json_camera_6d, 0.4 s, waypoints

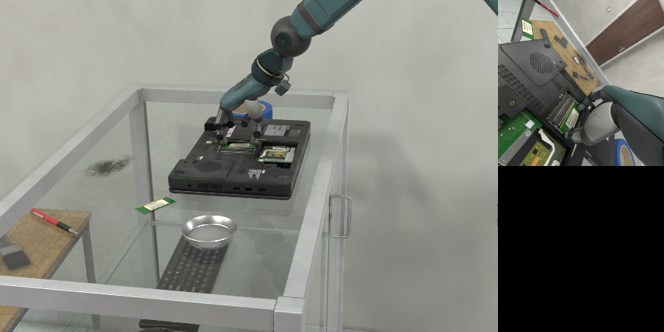R -10 -58 1500, 12 84 53, -97 0 23, 21, tips 20 26 126, 22 88 125, 5 35 76. Camera 584, -2 -92 -39
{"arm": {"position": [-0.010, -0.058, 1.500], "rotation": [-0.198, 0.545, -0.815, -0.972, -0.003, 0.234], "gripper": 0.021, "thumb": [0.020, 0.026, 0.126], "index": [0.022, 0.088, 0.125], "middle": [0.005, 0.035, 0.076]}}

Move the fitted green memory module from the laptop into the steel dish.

{"arm": {"position": [-0.011, -0.059, 1.499], "rotation": [-0.196, 0.544, -0.816, -0.973, -0.003, 0.231], "gripper": 0.010, "thumb": [0.020, 0.033, 0.125], "index": [0.022, 0.082, 0.125], "middle": [0.005, 0.034, 0.077]}}
